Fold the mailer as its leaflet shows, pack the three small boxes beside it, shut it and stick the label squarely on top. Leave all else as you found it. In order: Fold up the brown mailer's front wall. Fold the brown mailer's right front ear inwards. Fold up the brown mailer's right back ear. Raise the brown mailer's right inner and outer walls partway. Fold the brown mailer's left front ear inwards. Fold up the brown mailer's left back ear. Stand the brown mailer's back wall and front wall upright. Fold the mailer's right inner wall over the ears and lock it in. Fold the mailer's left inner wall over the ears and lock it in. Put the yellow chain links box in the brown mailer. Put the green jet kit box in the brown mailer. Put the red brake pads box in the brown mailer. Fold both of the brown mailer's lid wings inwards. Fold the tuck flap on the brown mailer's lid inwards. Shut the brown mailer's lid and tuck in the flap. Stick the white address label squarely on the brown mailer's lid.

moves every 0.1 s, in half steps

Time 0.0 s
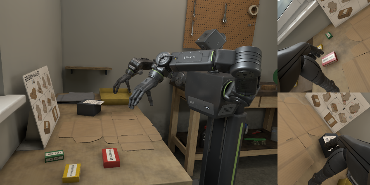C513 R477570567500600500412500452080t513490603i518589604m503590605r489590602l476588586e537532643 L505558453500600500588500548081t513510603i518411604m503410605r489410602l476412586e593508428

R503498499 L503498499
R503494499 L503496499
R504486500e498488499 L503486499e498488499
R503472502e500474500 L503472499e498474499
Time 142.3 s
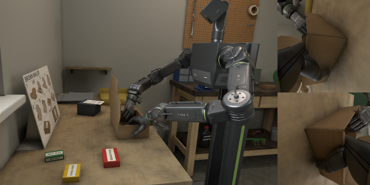C513 R481601527437577493533519408011t514527604i517550604m504553604r490550601l478552592e532551615 L497601474443581489529507404008t512469603i517451603m504447603r490448601l477445592e588546421

Rt500494500i500508501m500505501r500507500l500507500
Rt499493500i500510502r500507500l500507500
Rt499493500i501511502
Rt498495500i501512502r500503501l499502500
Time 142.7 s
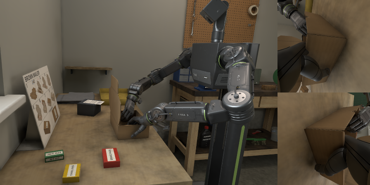C513 R481601527437577493533519408022t513520604i517553604m504557605r490557602l478559592e532551616 L497601474443581489529507404008t512469603i517451603m504447603r490448601l477445592e588546421

Ri501513502 Lt502491497i500501500
Ri501514502 L499524502t501497499i500501500
Rt499500500i502515502 L500522500t500501500i500499500r500499500l500499500
Rt500505499i501506501r500496500l500497500 L500518500t500501500i500498500m500498500r500498500l500498500
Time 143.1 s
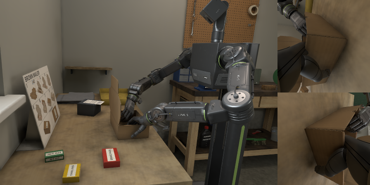C513 R481601527436577493533519407025t512518604i517555604m504557605r490558602l477559592e532551616 L497601474443581489528507404011t512472603i517451603m504447603r490448601l477445592e588546421

Rt501512498i500500501m500498500r500495500l500495500 L501516498t500501500i500497500m500497500r500497500l500497500
Rt502518496i500496500m500497499 L501512498i500497500m500497500r500497500l500497500
Rt502515496i500495500m500496499 L501510498t501506500i500493501m500494501r500493500l500493500
Rt501509498r500497500l500498500 Lt501512501i500490502m500492502r500491501l500491500
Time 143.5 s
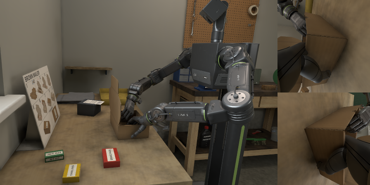C513 R481601527437577493533519407011t513528603i517551604m504554604r490553602l477555592e532551616 L497601474442581489528507404020t512476603i517445604m504441604r490442601l477439592e588546421

Rt500504499i501500500m500499500 Lt501513501i500491502r500492501
Rt500501500i500503501m500501501 Lt500508501i500494501
Rt500499500i500504501m500502501 Lt500503500i500496500
Rt500498501i500505502 Lm500499500
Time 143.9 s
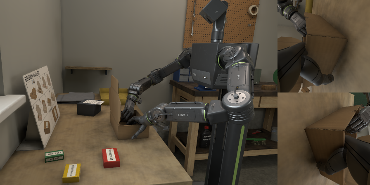C513 R481602527437577493533519407012t513527603i517550604m504554605r490551602l477554592e532551616 L497601474441580489528507404037t512486604i517437605m504436605r490436602l477434592e588546421

Rt500497500 L502512497
R500508500497500501500t500497500i501506501m500501500r500501500 L502506497t500502500i500497500m500497500r500497500l500497500
R499496502485502498500t500495501i501509502m500504501r500505500l500504500 L499480497t500505500i500494500m500494500r500494500l500496500
R497480505471502494500t500489501i501515502m500510501r500513500l500511500 L499450497499500506500t500505500m500495500l500496500
R496464507458504492500t500486501i500518501m500513500r500517500l499515500 L501416494l500497500
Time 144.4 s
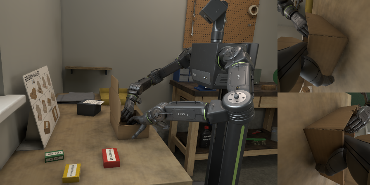C513 R481601527438578489533513406025t513521604i518557605m504559606r489557603l477558592e532551617 L496599474441580489527507404046t512489604i518431605m503431605r490431602l477430592e589546420

R498448508455504490500t500487500i500514500m500511500l500513500 L504394489l500498500
R501426510465504493500t500493500i500506500r500507499l500508499 L513392470
R504408509477502496500 L516404449502500501500
R508396514489502498500 L516430421504492498500
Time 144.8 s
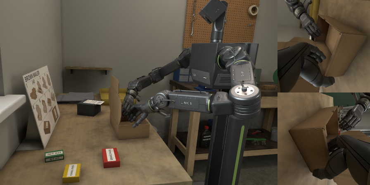C513 R480591528441577475531493405048t512509604i518570605m503570605r489569602l477571592e534548623 L497583470439579488527507404048t512491604i518430605m503430605r490430602l477428592e592538415

R511390520495506497500r500501500l500501500 L513454403507482495500t500501500i500499500m500499500r500499500l500499500
R516392532493522484500 L508478391515462490500
R519396546487540471500 L502492385521444487500t500502500i500498500m500498500r500498500l500498500
R524408563483556462500 L494502383526432483500
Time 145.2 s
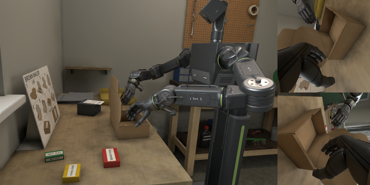C513 R482575532444579477522488403048t512509604i518570606m503570605r489570602l477572592e535543629 L499578455445582485542512410050t512492604i518429605m503429605r490429602l477427592e599532411

R529424577479564457500 L487506383529426482500t500502500i500498500m500498500r500498500l500499500
R533444589480568456500 L482506385529424482500t500502500m500498500r500498500l500499500
R535462599478568455500 L478508383530424480500t500502500l500499500
R536478605478568455500 L474506383529424482500t500503500i500498500m500498500r500498500l500498500
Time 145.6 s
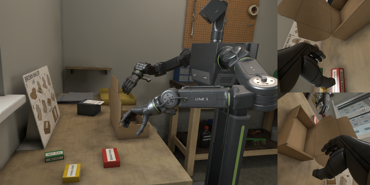C513 R487565544456589485484476404048t512509604i518570606m503570605r489570602l477572592e542538639 L497579437460590480574518435054t512494604i518427605m503427605r490427602l477425592e601531411

R536490605480566456500 L469504382530424480500
R532498591483556462500 L467504383527422481500t500503500i500497500m500498500r500498500l500498499e464510509
R525502572488544470500e544450547 L461502384527422481500m500498500
R516504544491528481500 L459502383527422481500t500502500i500498500m500497500r500497500l500497499
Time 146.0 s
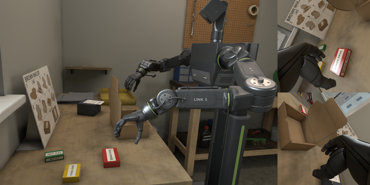C513 R492564559472595487451474417048t512509604i518570606m503570605r489570602l477572592e551531650 L493580419478596482595517472060t512497604i518425605m503425605r490425602l477425592e597532412

R509502524 L456502386529422482500m500498500r500498500
L453506387530422480500t500502500i500498500m500498500r500497500l499496498
L453510391527424481500
L461518412524436484500t500502500i500498500m500498500l500498499
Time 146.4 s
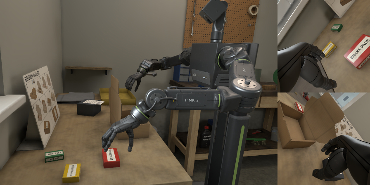C513 R493564562475596487444475421048t512509604i518570606m503570605r489570602l477572592e553528652 L486581401493599492599508514063t512499604i518423605m503423605r490422602l477423591e586534415

L472522437517450487500
R502500501 L484518465511468493500
Ll499497499
hold
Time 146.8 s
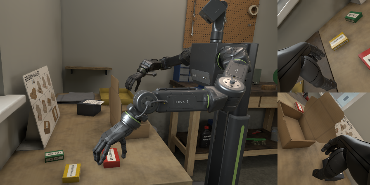C513 R493564562475596487444475421048t512509604i518570606m503570605r489570602l477572592e553528652 L482584393500600500593500536066t512500604i518422605m503421605r490421602l478423591e577534420

hold
hold
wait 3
R502498504 L505498503
hold
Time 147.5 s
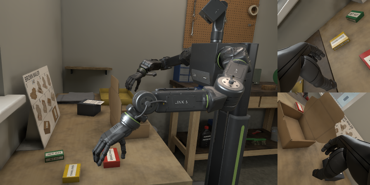C513 R493564562475596487444475421048t512509604i518570606m503570605r489570602l477572592e553528652 L482584393500600500593500537066t512500604i518422605m503421605r490421602l477420590e576535420

R504500505
R503500502
hold
hold
B501501499
